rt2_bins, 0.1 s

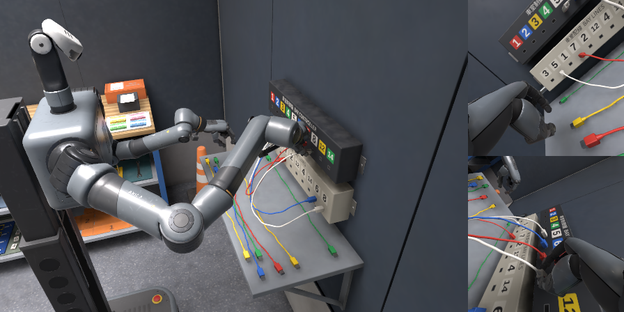R 722 -136 283, 57 4 -82, 26 94 23, 3, tips 17 32 123, 24 58 125, 6 45 63, -14 43 56. L 571 258 116, 38 8 -92, -92 0 -38, 10, tips 17 -27 123, 25 -65 125, 6 -44 75, -13 -40 67. Base. Camera 275 -961 870, 21 81 -55, 96 -28 -4

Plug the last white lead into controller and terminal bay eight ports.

0 128 127 128 128 128 128 255 128 128 128 128 128 128 128 128 128 128 128 128 128 128 128 128 128 128 228 128 128 128 128 128 128 128 128 128 128 128 128 128 128 128
